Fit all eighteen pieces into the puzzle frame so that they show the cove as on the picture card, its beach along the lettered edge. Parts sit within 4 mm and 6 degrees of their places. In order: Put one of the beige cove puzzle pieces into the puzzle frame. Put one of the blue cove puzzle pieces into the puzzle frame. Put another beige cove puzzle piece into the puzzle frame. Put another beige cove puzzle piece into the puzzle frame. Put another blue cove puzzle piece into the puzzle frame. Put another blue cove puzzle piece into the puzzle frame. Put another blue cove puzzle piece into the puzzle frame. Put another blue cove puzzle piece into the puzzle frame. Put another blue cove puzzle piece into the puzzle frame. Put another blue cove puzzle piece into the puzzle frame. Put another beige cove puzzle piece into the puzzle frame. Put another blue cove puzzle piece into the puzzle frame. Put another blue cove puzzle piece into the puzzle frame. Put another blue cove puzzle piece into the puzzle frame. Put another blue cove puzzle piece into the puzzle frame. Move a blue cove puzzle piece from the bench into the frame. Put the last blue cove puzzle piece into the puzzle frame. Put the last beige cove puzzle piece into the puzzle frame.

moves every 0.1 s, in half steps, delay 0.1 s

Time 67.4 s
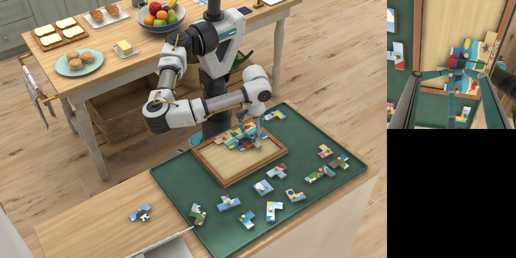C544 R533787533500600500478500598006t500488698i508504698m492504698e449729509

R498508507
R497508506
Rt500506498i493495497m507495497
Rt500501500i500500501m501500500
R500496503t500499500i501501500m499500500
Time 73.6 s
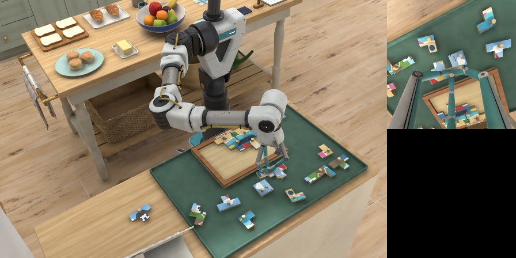C544 R541778488500600499410501544007t500490698i509505698m492505698e456723508

R504498632503618500500
R504498632501618499500
R505498630501614499500
R504500626503610500500
R504506608503596500500
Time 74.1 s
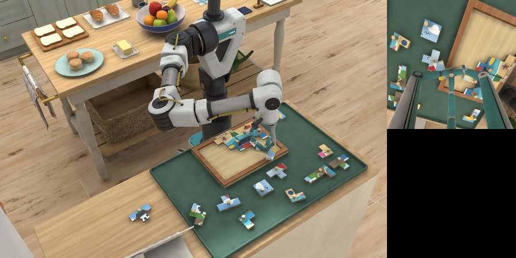C544 R542778514500600499470501595007t500490698i509505698m492505698e455724508

R503516586503578500500e513508499
R503528560501552501500
R501536537501530501500
R501536518
R500530508
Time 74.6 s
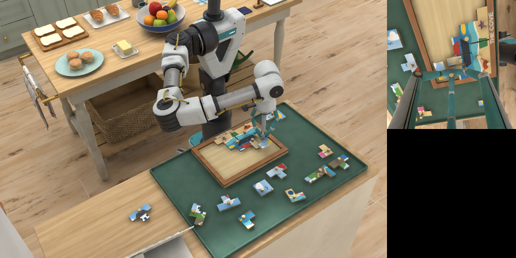C544 R542782530500600499520501598007t500490698i508505698m492505698e458726507

R500518503
hold
hold
hold
hold
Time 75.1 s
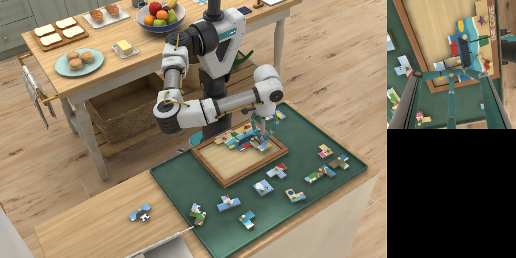C544 R542786531500600500522500598007t500490698i509505698m492505698e458728508

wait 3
R501498501499502499500
R503500503
R503502503
R503506503500502500500
R500508503
R498508504
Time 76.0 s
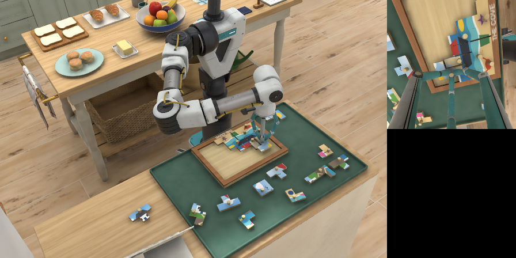C544 R542787531500600500523500597007t500490698i509505698m492505698e458729508

R497506506
R497506506
R497506506
R498506504
Rt500505498i494496498m506496498
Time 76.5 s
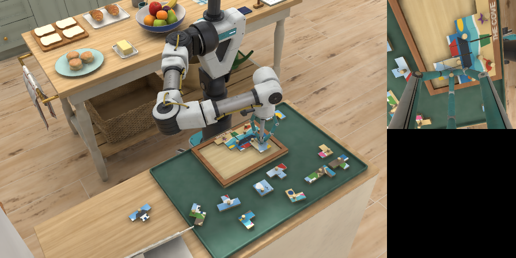C544 R542789531500600500523500597007t500490698i508505698m492505698e457730508

R500500503t500501500i500501500m501500500
R500496503t500499500i501501500m499501500
R500494503t500499500i501501500
R500492503t500498500i502501500m499501500
Rt500498500i503501500m498501500
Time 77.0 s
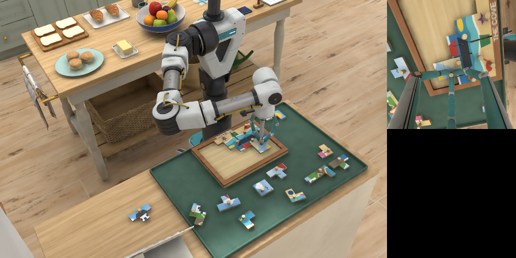C544 R541789531500600500523500597011t500488698i510506698m490506698e457730508

Rt500494500i505503500m495503500
Rt500494501i505503501m495503501
Rm496502501
Ri502501501
R501496504t500499500m498501500
R501486504
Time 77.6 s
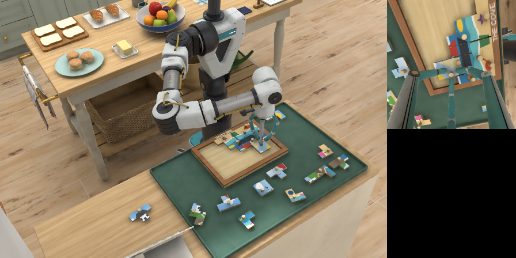C544 R541788531500600500523500597025t500481699i516509699m484509699e457730508

R503474506500498500500
R505464514500492500500i501500500
R511458530500480500500
R523464558500458500500
R534472588500436500500e562482497
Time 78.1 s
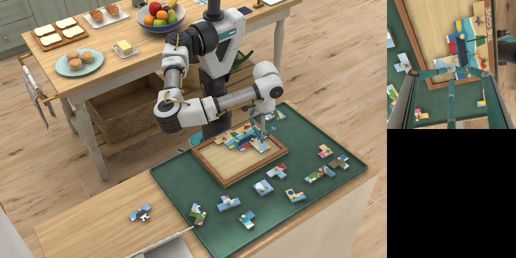C544 R542783534500600500517500599027t500480699i517510699m483510699e459728507

R547482617499416501500e586464500
R553490635499402501500e607466505
R557500646499394501500e621480511
R554512645500394500500e622500518
R548524627500408500500
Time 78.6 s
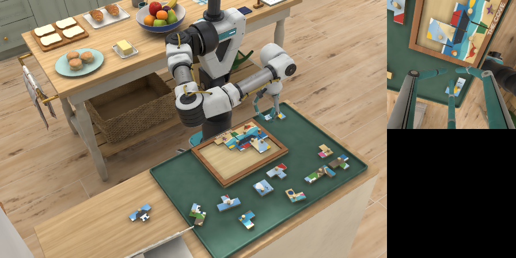C544 R552781557500600499457501590027t500480699i517510699m483510699e478722508

R538530601501426499500
R524530568503452500500
R512524540503472500500
R505516520
R502508509500494500500
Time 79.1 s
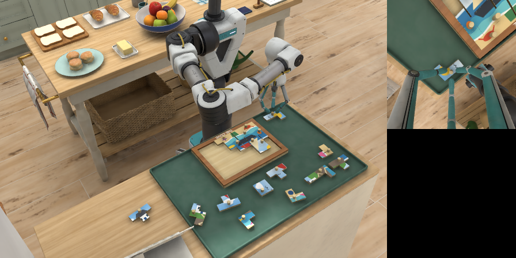C544 R558786574500600500424500565027t500480699i517510699m483510699e495725512

R501502504
hold
hold
R500508503t500501500i498499500m501499500
R500518503t500506498i493496498m506496498
R500526503t500504500i497499500m503498500
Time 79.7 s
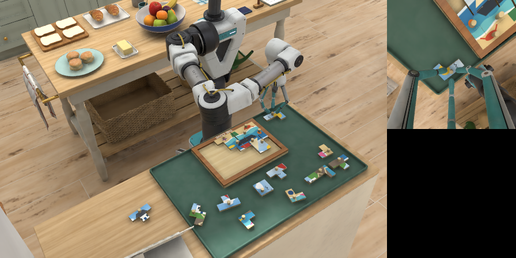C544 R558787574500600500423500564026t500480699i517509699m483510699e496725512

R500526503t500502500i497499500m502499500
R500520503t500505499i493496498m507496498
R501514501t500503501i498498501m502499501
Rt500502501i498499501m501499501
Rt500499500i500500501
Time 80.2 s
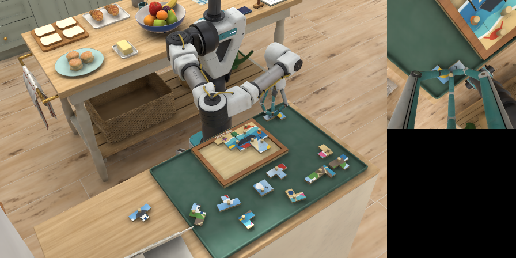C544 R558792574500600500423500564010t500488698i509505698m490506698e495728512

Rt500507498i491495497m509495497
Rt500512496i484491494m516491494
Rt500513496i484491493m516491493
R500496503
R500480503t500511496
R500458503500502500500
R499440493499510499500
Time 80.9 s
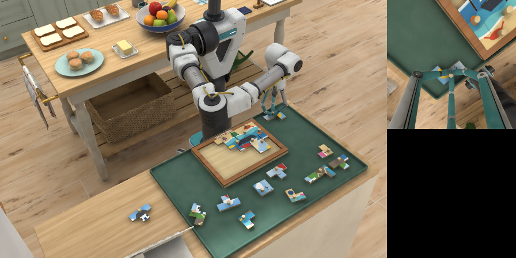C544 R558792574500600500423500564007t500490698i507504698m491505698e495728512

R497432481500522500500
R493440457500546500500
R490452433500568500500
R484470409500592500500
R482482392500608500500
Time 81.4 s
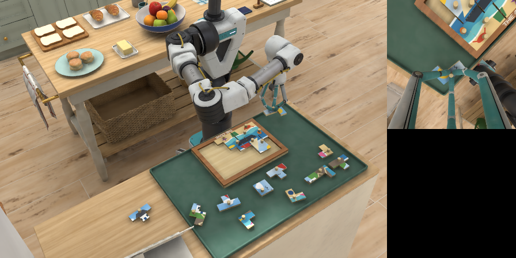C544 R557781568500600500438500578007t500490698i507504698m491505698e491722511

R480492383500616500500
R480496380500620500500
R478498382499620501500
R480500386499616501500e427494494
R483506402497600500500
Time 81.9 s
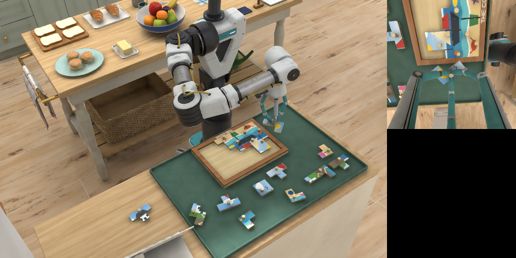C544 R553779545500600500512500599007t500490698i507504698m491505698e474721508

R488514422497580500500
R492524450499552499500
R496532471500530500500
R498532489500514500500
R500526497
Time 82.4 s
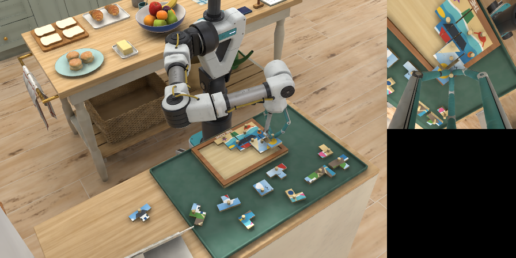C544 R551783529500600500561500579007t500490698i507504698m491505698e466723507

R501516501
hold
hold
hold
hold
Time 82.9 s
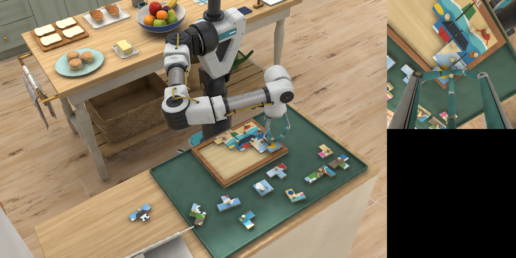C544 R551786529500600500562500578007t500490698i507504698m491505698e466724507

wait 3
R500500503
R501502504
R501506504
R501508504
R501508501500498500500
R501508501
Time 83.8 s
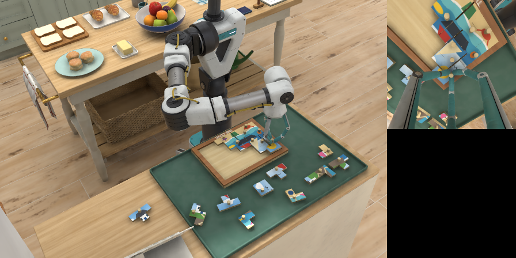C544 R551788529500600500562500579007t500490698i507504698m491505698e466724507

R504506502
R503506503
R503506503i485492494m515490494
R501506501
Rt500506498i492496497m507495497
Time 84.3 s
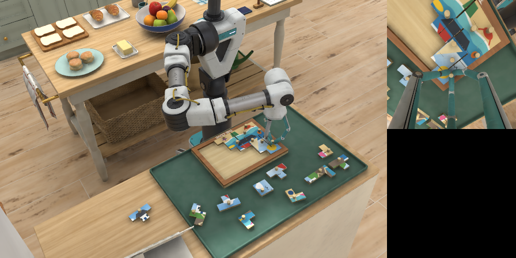C544 R551789529500600500561500579007t500490698i507504698m491505698e466725507

Rt500501500i501500500m501500500
R500496503t500499500m500501500
R500494503t500499500i501501500m499501500
Rt500498500i501501500m498501500
R503494503t500497500i502501500m498501500
Rt500494500i506503500m495503500
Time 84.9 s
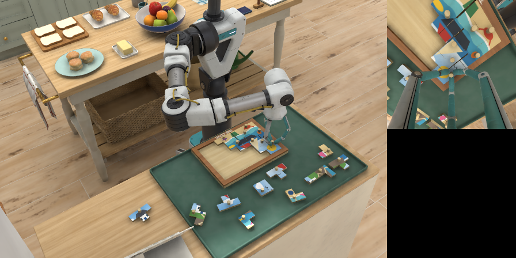C544 R551789529500600500561500579012t500487699i510506699m489507699e466725507

Rt500494500i507503500
R500496503t500496501
Ri503502501m498501501
hold
hold
R500484503
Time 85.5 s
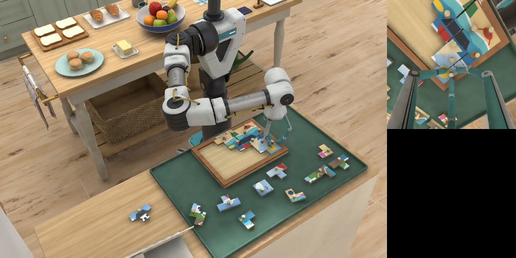C544 R551789529500600500561500579027t500481700i517510700m483510700e466725507

R500470500
R496456490t500499500
R488452475
R474458445500502500500
R461466413
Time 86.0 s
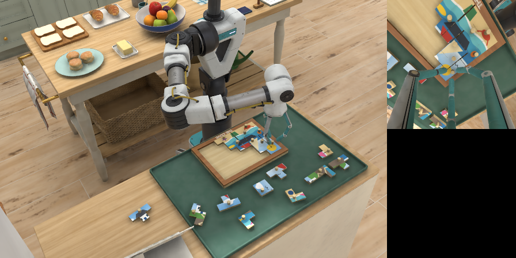C544 R551783527500600500561500579027t500480700i517510700m483510700e465723507

R447478383
R438488364499502501500
R433494353499502501500
R430496347
R431498344499502501500
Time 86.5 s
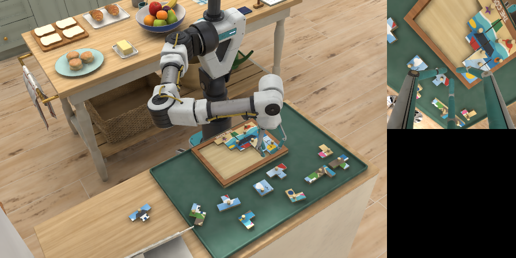C544 R540779501500600500562500578027t500480700i517510700m483510700e451721508

R429498345497504500500
R429498345e479492503
R429498345e489490502
R432504348497502500500
R434512354
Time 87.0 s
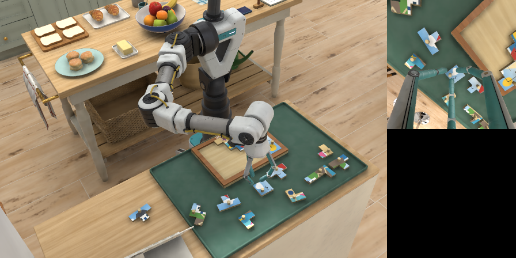C544 R527779472500600501564499577027t500480700i517510700m483510700e447720509

R443524376499502501500
R453534402
R470534438
R483528464
R492516485
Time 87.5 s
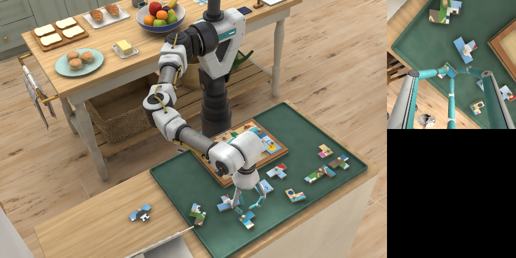C544 R516785448500600501565499576027t500480700i517510700m483510700e451721508

hold
hold
hold
hold
R503508503t500503499i496498499m504498499
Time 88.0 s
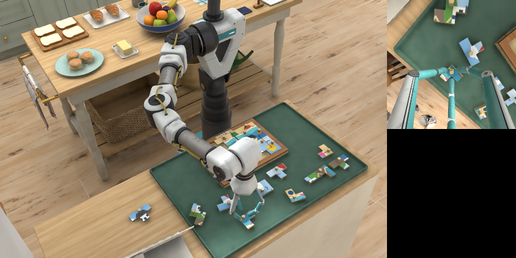C544 R515787445500600500565500576027t500480700i517510700m483510700e451722508

R503518503t500507498i491495497m509494497
R503526503t500501500i499499500m501499500
R501524504t500503499i496498499m504498499
R501518504t500499501i501501501m499501501
R501510504i499499500m501499500
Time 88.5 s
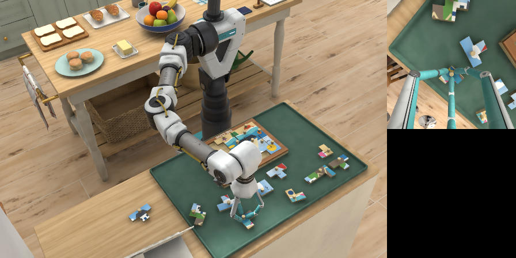C544 R516791445500600500565500576016t500484698i512507698m489507698e451723508

Rt500504499i495497498m506497498
Rt500504500i498498501m503498501
R500498503i499499501
R500498503t500499500m499500500
Rt500505498i493496497m506496497
Rt500510496i487493494m513493494
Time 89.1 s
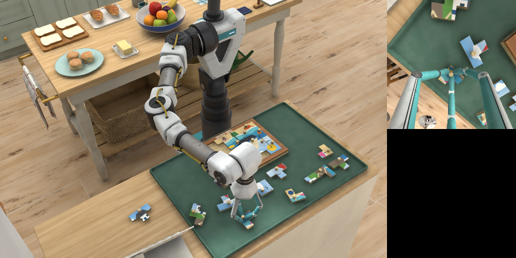C544 R516792445500600500565500576011t500486699i510506699m491505699e451724508

Rt500511496i486492494m514492494
R501494504
R501476504
R501454504
R499434511499492499500
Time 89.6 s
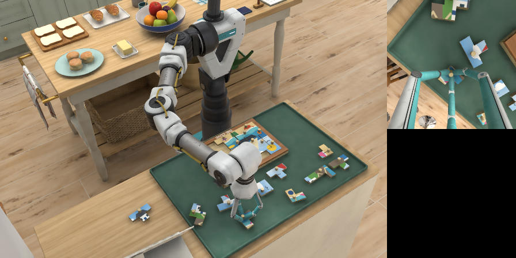C544 R516790445500600500565500576007t500488698i508505698m493504698e451723508

R499426523500480500500
R495434542500458500500
R493448561500436500500
R491468579500414500500
R489482592500398500500
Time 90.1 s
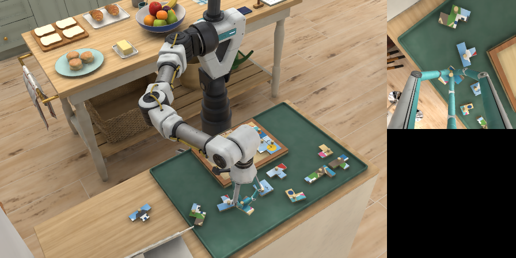C544 R515779452500600499544500590007t500488698i508505698m493504698e447719509

R488492600501388501500
R487496604501384501500
R488498606501384501500e445502517
R488498606501384501500
R488496606501384501500
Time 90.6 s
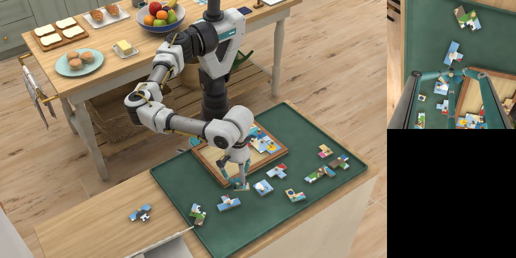C544 R512778471500600499468501595007t500488698i508505698m493504698e435720512

R488498606501382501500
R488498606503382500500
R488498606503382500500
R490496604503384500500
R490498604501384501500
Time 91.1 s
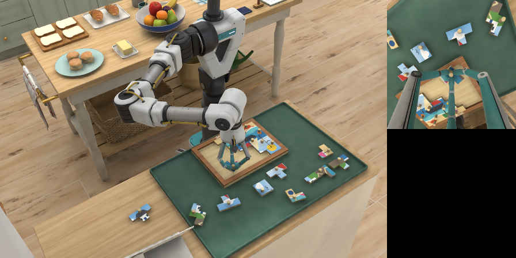C544 R510778492500600499409500542007t500488698i508505698m493504698e426721515

R488498606501384501500e465500515
R488498606501384501500
R488498603501386501500
R490500599501390501500
R491506585503404500500
